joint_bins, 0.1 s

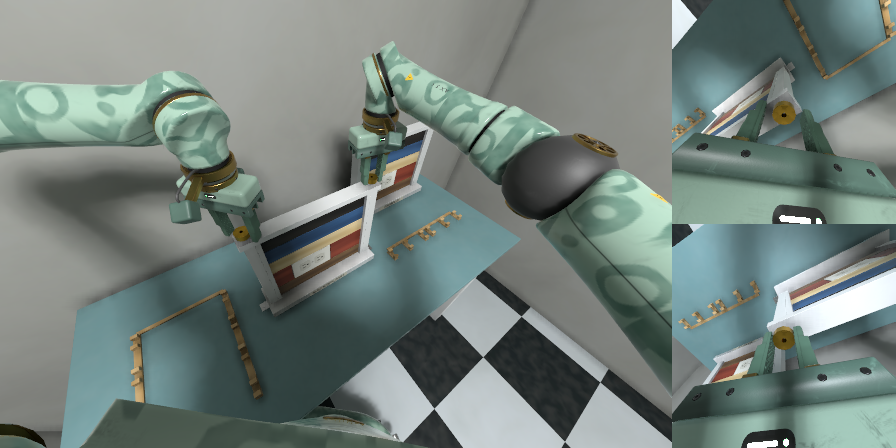R joints 96 -1 -77 45 -141 123 154, 592 -23 305, 0 0 -100, -48 88 0, 27. L joints 119 53 -107 124 -109 100 -150, 391 218 305, 0 0 -100, 14 99 0, 48. Torso joints 349. Base. Camera 140 9 625, 67 8 -74, 12 -99 0

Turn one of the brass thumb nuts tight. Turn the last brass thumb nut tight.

130 129 123 128 135 124 90 112 125 129 132 128 126 131 168 112 128 128 128 128
